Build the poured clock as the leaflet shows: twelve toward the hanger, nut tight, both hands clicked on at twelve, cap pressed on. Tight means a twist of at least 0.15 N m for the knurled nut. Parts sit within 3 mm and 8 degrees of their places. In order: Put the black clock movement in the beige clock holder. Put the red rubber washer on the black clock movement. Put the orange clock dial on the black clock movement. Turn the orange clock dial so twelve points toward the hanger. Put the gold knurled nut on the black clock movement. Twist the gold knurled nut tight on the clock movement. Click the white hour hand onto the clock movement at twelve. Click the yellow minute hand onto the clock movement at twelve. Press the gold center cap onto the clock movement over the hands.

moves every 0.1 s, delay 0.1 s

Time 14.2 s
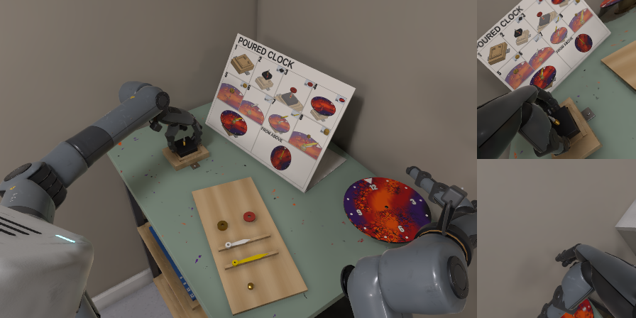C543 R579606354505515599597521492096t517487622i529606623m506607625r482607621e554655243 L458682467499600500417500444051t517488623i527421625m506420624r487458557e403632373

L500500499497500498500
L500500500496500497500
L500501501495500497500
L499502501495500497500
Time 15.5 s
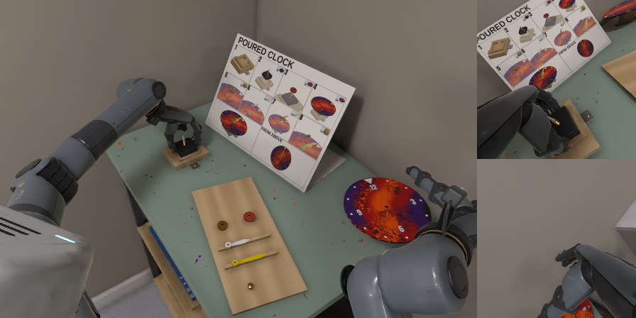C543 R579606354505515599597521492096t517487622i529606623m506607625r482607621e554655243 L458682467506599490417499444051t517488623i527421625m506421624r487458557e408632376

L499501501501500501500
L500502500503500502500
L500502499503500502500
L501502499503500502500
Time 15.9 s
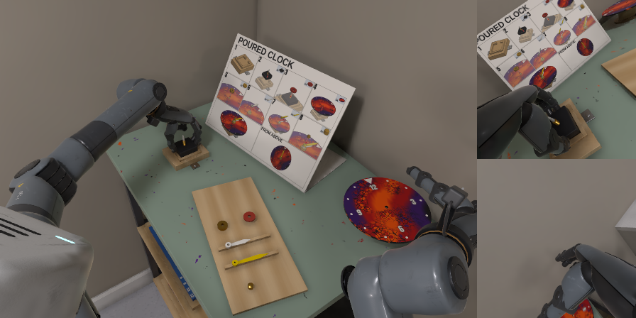C543 R580606354505515599597521492096t517487622i529606623m506607625r482607621e554655243 L458683467505600492417499444051t517488624i527421625m506421624r487458557e407632375

L501503499503500502500e493498498
L501503499502500502500
L500502499501500501500
hold
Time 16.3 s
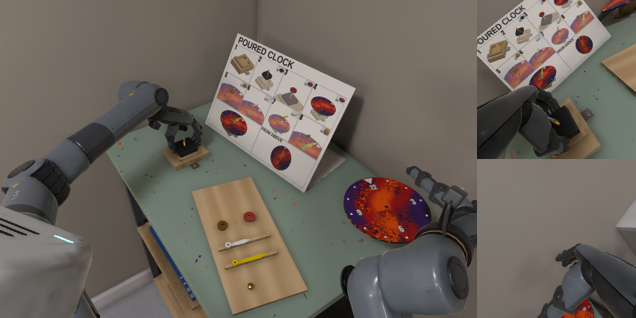C543 R579605354505515599597521492096t517487622i529606623m506607625r482607621e554655243 L458683467502600497417500444051t517488624i527421625m506421624r487458557e405632374

L500502500
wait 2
Lt501489499i500505500m500505500
L500501500t500501500i500501500m500501500
L500500500i500499500m500499500
L500498500t500501500i500498500m500498500
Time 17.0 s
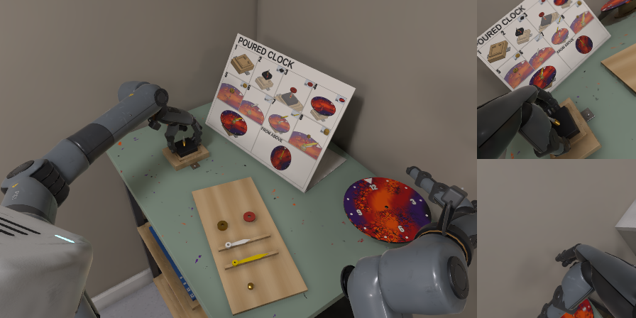C543 R579606354505515599597521492096t517487622i529606623m506607625r482607621e554655243 L458683467502600497417500444053t517490624i527420625m506420624r487458557e404632374

L500490500t500501500i500497500m500497500
L500482500501500501500t500502500i500497500m500497500
L500476499502500501500t500507500i501492500m500492500r500501504
L500474499502500501500t500509500i501490500m500490500r500502506
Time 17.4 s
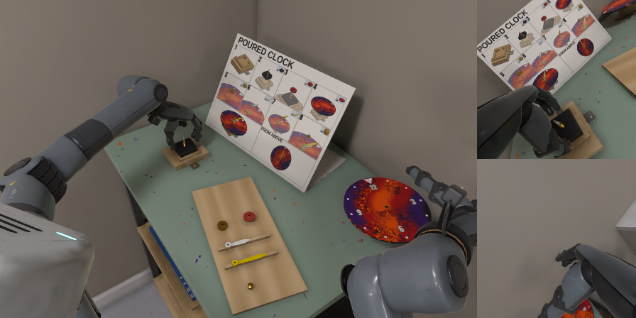C543 R580606354505515599597521492096t517487622i529606623m506607625r482607621e554655243 L458678467501600498417499444058t517491624i527417625m506417624r487458557e403630374

L500476500r500502506
L500482500501499500500r500501506
L500490500m500498500r500500504
hold
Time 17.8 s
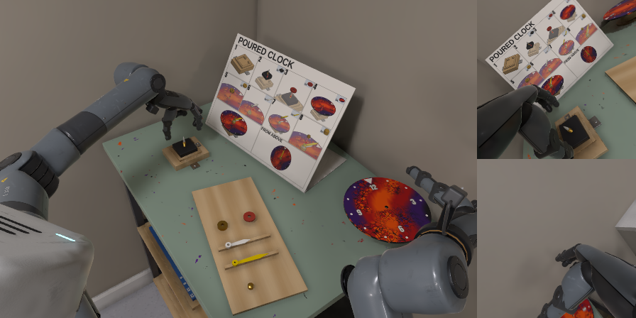C543 R580606354505515599597521492096t517487622i529606623m506607625r482607621e554655243 L458669467500600500418500443075t517500624i528408625m506408624r487460565e401627374

hold
L501500500r500500501
hold
Lt500501500i500498500m500506499
Lt500505500i501493500m500525492
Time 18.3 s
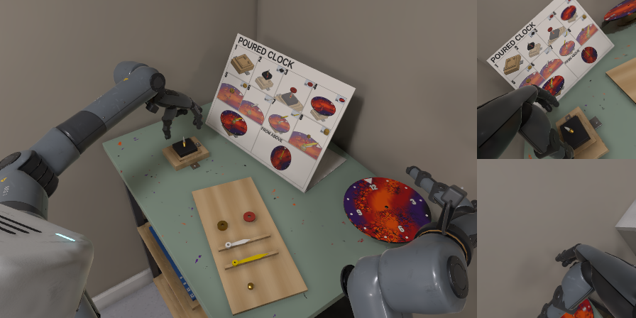C543 R579606354505515599597521492096t517487622i529606623m506607625r482607621e554655243 L458668467500600500418500443076t517500623i528408625m506407624r487460566e400626374

Lt500510499i501490499m500540475
Lt500511499i501490499m500540461
Lm500524461
hold
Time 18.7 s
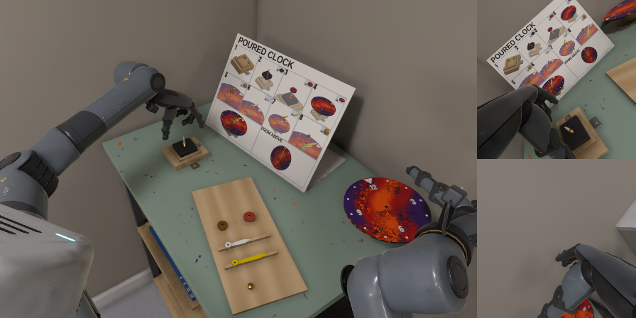C543 R579606354505515599597521492096t517487622i529606623m506607625r482607621e554655243 L458668467500600500418500443071t516509623i529397624m506447600r487460567e400626374

hold
Lm500500497
hold
Lm500500499
hold
